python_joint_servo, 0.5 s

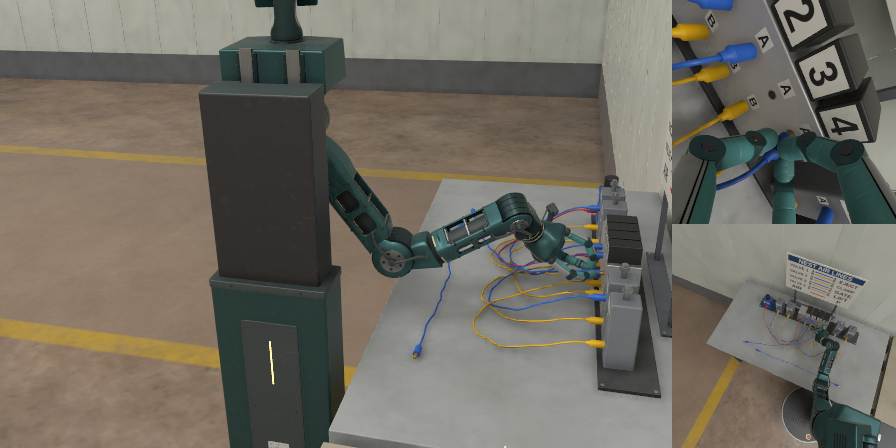R joints 84 28 93 36 -88 48, 215 -595 112, 14 -84 -53, -81 -40 42, 5, tips 0 -15 151, 2 1 145, -13 7 151. Torso joints 663. Base. Camera -1319 -496 874, 87 27 -40, 28 -96 -4
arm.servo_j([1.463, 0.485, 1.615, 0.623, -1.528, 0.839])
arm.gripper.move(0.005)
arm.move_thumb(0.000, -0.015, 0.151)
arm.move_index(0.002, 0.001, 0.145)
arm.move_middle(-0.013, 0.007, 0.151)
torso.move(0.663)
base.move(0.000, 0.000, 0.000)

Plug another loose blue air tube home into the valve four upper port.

arm.servo_j([1.466, 0.498, 1.593, 0.624, -1.519, 0.832])
arm.gripper.move(0.000)
arm.move_thumb(0.000, -0.011, 0.150)
arm.move_index(0.001, 0.001, 0.145)
arm.move_middle(-0.007, 0.004, 0.149)
